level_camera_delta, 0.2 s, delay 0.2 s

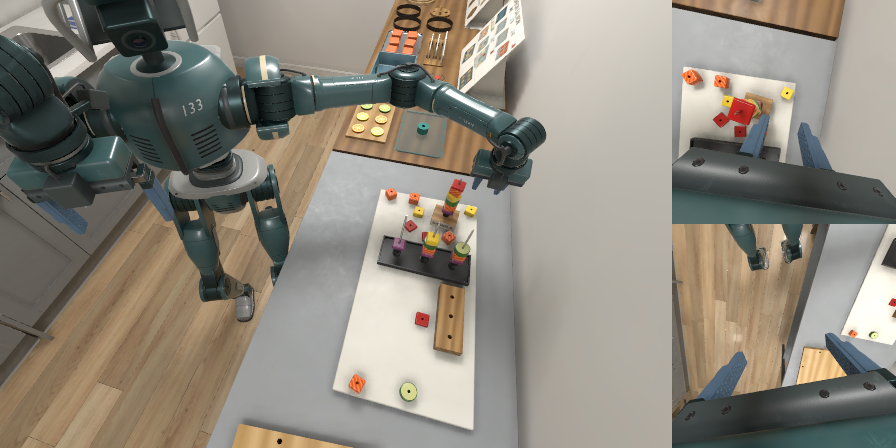R -307 367 275, 0 100 0, 98 0 18, 110. L 364 607 542, 11 95 28, 94 -1 -34, 41. Base. Camera 1659, -1 81 58, 100 1 0

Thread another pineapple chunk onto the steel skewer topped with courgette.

R500500500 L525561551481518509500 B500500500
